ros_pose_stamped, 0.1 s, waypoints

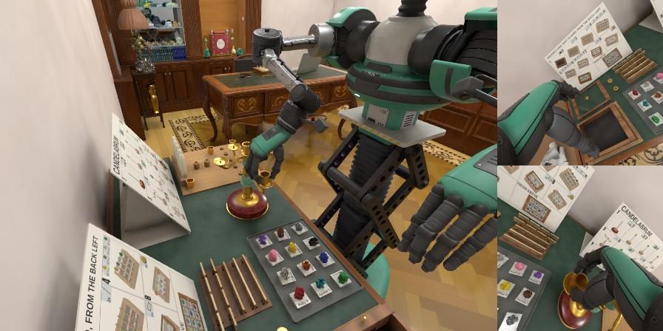R 468 60 197, -1 0 -100, 100 -8 -1, 26, tips 14 27 124, 24 68 125, 5 68 125, -10 43 56, -22 42 51. L 394 430 315, 0 1 -100, -100 0 0, 96, tips 15 12 123, 21 -106 124, 4 -106 125, -13 -107 122, -28 -104 102. Base. Camera 734 544 579, -34 -77 -53, -91 41 0
right_pose: {position: {x: 0.4678, y: 0.0601, z: 0.1967}, orientation: {x: -0.735, y: -0.678, z: 0.002, w: 0.002}}
right_gripper: {position: 0.0264}
right_thumb: {thumb_x: 0.0145, thumb_y: 0.0269, thumb_z: 0.1237}
right_index: {index_x: 0.0236, index_y: 0.0684, index_z: 0.1254}
right_middle: {middle_x: 0.0054, middle_y: 0.0681, middle_z: 0.1249}
right_ring: {ring_x: -0.0101, ring_y: 0.0425, ring_z: 0.0561}
right_little: {little_x: -0.0220, little_y: 0.0420, little_z: 0.0510}
left_pose: {position: {x: 0.3943, y: 0.4299, z: 0.3149}, orientation: {x: -0.706, y: 0.708, z: 0.003, w: 0.002}}
left_gripper: {position: 0.0960}
left_thumb: {thumb_x: 0.0151, thumb_y: 0.0120, thumb_z: 0.1231}
left_index: {index_x: 0.0211, index_y: -0.1057, index_z: 0.1242}
left_middle: {middle_x: 0.0040, middle_y: -0.1062, middle_z: 0.1253}
left_ring: {ring_x: -0.0125, ring_y: -0.1069, ring_z: 0.1215}
left_little: {little_x: -0.0281, little_y: -0.1044, little_z: 0.1022}
base: {forward: 0.0000, left: 0.0000, turn_left: 0.000}

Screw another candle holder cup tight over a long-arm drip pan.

right_pose: {position: {x: 0.4681, y: 0.0591, z: 0.1966}, orientation: {x: -0.455, y: -0.890, z: 0.002, w: 0.005}}
right_gripper: {position: 0.0247}
right_thumb: {thumb_x: 0.0137, thumb_y: 0.0292, thumb_z: 0.1236}
right_index: {index_x: 0.0236, index_y: 0.0686, index_z: 0.1252}
right_middle: {middle_x: 0.0055, middle_y: 0.0674, middle_z: 0.1249}
right_ring: {ring_x: -0.0102, ring_y: 0.0427, ring_z: 0.0560}
right_little: {little_x: -0.0213, little_y: 0.0411, little_z: 0.0517}
left_pose: {position: {x: 0.3947, y: 0.4292, z: 0.3152}, orientation: {x: -0.707, y: 0.707, z: 0.000, w: 0.000}}
base: {forward: -0.0001, left: -0.0002, turn_left: 0.001}
